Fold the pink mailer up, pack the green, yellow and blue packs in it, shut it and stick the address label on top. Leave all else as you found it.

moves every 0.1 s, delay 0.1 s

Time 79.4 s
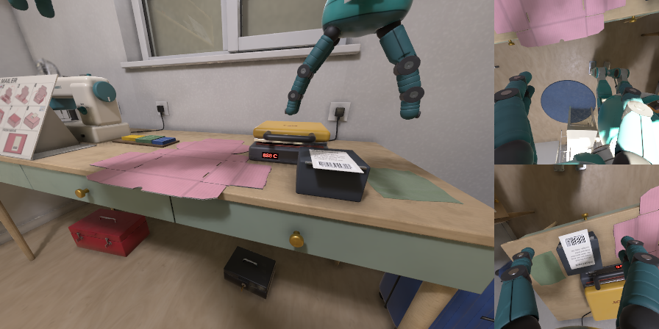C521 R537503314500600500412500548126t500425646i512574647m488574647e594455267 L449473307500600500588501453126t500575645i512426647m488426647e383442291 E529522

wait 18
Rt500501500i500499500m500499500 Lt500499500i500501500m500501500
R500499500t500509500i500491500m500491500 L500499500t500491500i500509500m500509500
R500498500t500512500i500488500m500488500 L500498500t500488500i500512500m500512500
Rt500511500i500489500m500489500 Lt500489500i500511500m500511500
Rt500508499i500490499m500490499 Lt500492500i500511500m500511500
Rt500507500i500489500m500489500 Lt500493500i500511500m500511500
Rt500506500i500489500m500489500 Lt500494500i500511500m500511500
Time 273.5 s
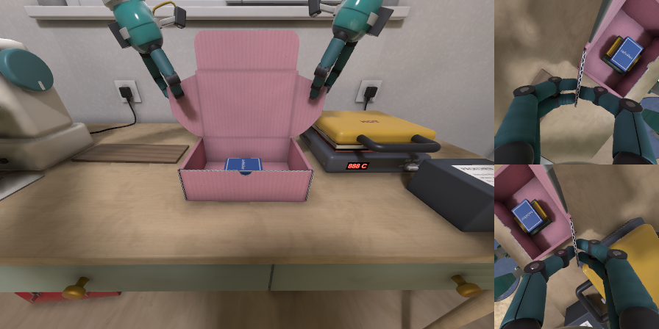C531 R536513341476595520561499579000t500492645i512506645m488507647e610457284 L468518340524595520560501420000t500509629i512495631m488493630e395475282 E500531

R491500491502523502500 L507501492501477498500
R490501491502523503500 L508502492501477498500
R490501491502523503500 L508503492502476497500
R490502491503523504500 L509503492503476496500
R490503492503523505500 L509504493503477496500
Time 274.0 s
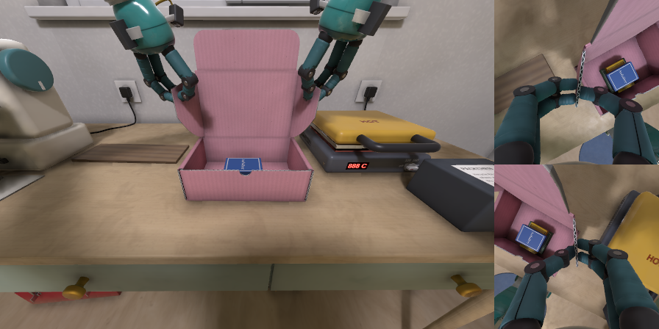C531 R532513336483593533589500546000t500492645i512507646m488507646e609456284 L472518335518593533588500453000t500509629i512495631m488493629e395476282 E500531

R490503492503523505500 L509505493503477495500
R490504492504523506500 L509505493504477494500
R490505491505522507500e495504504 L509507493505478493500
R490507491506521508500e493506505 L509508493506479492500
R491511488509517508500 L507512490508483492500
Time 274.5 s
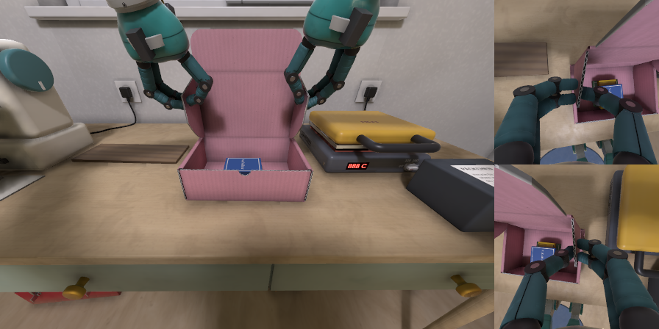C531 R528515331488588546599510506000t500492645i512507646m488506646e606459287 L476520331513588547599490492000t500509629i512495631m488493629e397482282 E500531

R494516483513512508500 L505517485512488492500
R496520482513506506500 L503521484513494494500
R497523483512502504500 L501524485511498496500
R499525486511499502500 L499525487510501498500
R500525487510496500500 L499525489510504500500
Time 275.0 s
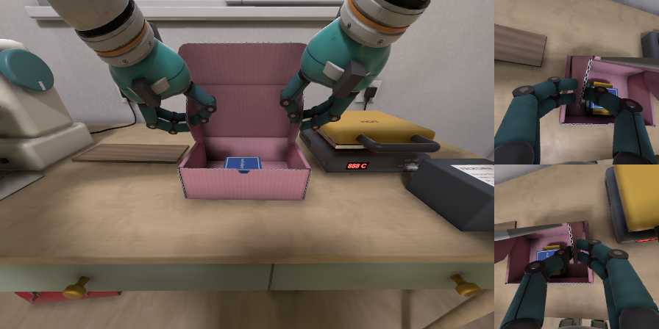C531 R526524322486574566598520499000t500492645i512506645m488507647e608470286 L478529323515574565598481499000t500509629i512494630m488493630e394493276 E500531

R500518491507497499500i500491497m500485492 L499518492507504501500
hold
R500503500
L500502500
hold
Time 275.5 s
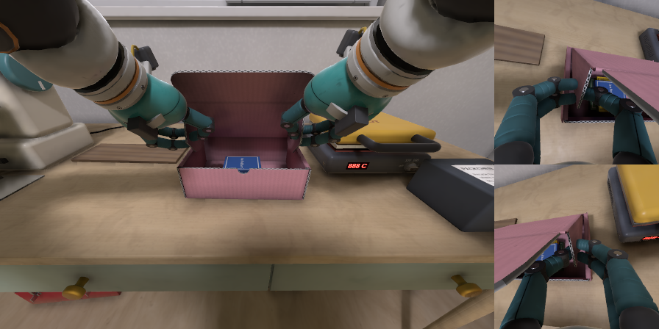C531 R526528320485569571598519502000t500492645i512506645m488507647e608475285 L477532321517570570598481495000t500510629i512494630m488493630e392496273 E500531

R500501503 L500502502 B499500500
R500501506 L500502505 B496500500
R500501509 L500501509 B492500500
R499500511 L500501511 B489500500
R499500511 L500501512 B488500500
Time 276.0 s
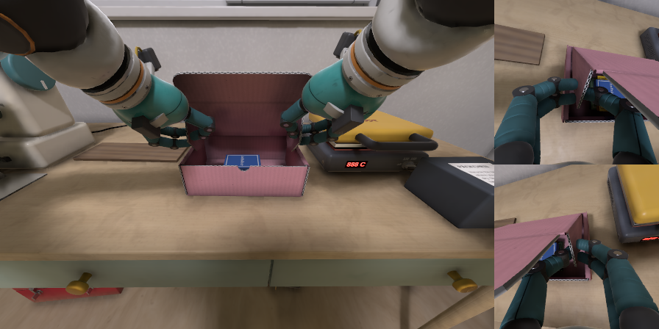C531 R526529323485569570598519502000t500492645i512506645m488507647e608475285 L477533324517570569598482495000t500510629i512494630m488493630e393496273 E500531

R500500510e500494501 L500501511 B489500500
R500501509 L500501509 B491500500
R500501506 L500501506 B494500500
R499500503
Rt500515492i500492498m500484492
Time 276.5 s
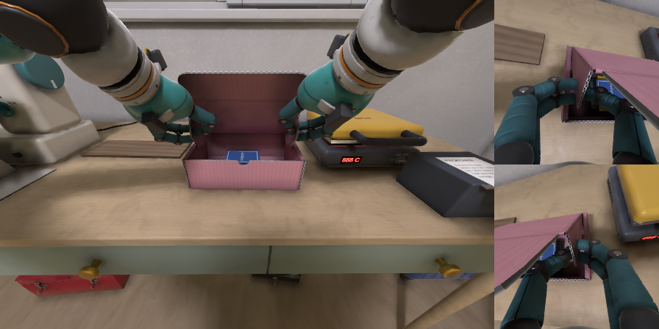C531 R526529327485569570598519502000t500492645i512506645m488507647e608473286 L477533328517570569598482495000t500510629i512494631m488493630e393495274 E500531

hold
R500501501
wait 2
R500500500500500500500t500512494i500493498m500487494 L500500500
Rt500505498i500497499m500495498
Rt500499500i500501500m500501500 Li500509495
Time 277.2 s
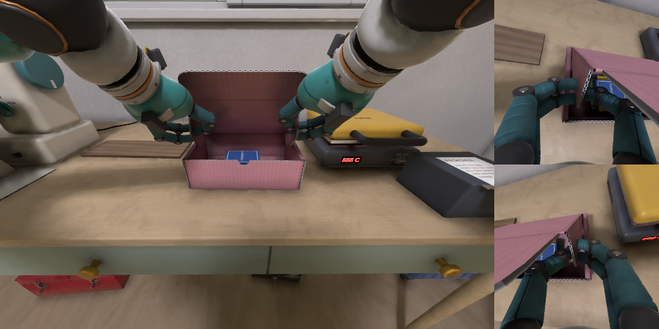C531 R526528327485569571598519502000t500491645i512506646m488507647e608473286 L477533328517570569598482495000t500510629i512494631m488493630e393495274 E500531

Rt500498500i500502500m500502500
Rt500497500i500503500m500503500
Rt500496500i500504500m500504500
Rt500492500i500510500m500510499
Ri500511500m500510499
Ri500507501m500508499
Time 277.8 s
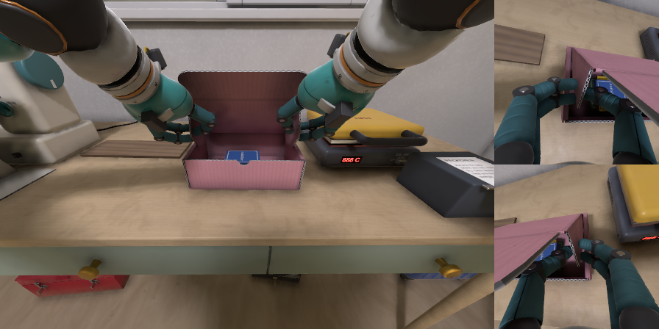C531 R526528327485569570598519503013t500484645i512514646m488516647e608473286 L477533328517570569598482495000t500510629i512494631m488493630e393495274 E500531

Ri500502501m500503500
Rm500499500
R501496495500498498500
R503490489499497497500
R509486487498496497500
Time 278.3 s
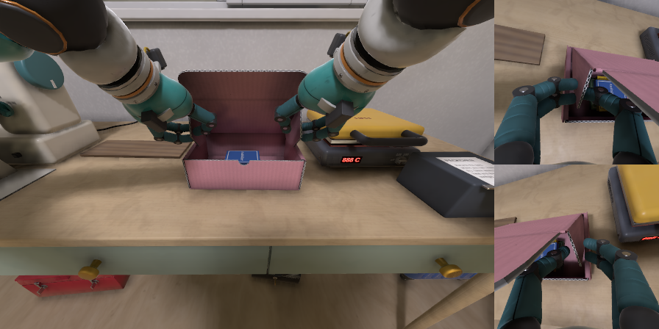C531 R526527326485570570598517504020t500481645i512518647m488519646e609471285 L477533328517570569598482495000t500510629i512494631m488493630e393495274 E500531

R516484488496496497500
R527485491493497500500
R537484496490499504500
R535475497488499507500
R525464496489499508500
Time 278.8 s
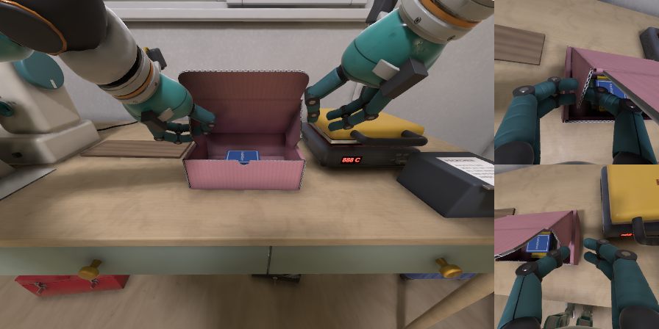C531 R540519321481578560598519507020t500481645i512518647m488519646e624457270 L477533328517570569598482495000t500510629i512494631m488493630e393495274 E500531

R506456495492498507500e513469475
R489452494496498507500e501474490
R479453494497498506500e494478502
R475458493498498505500
R467471493500497504500
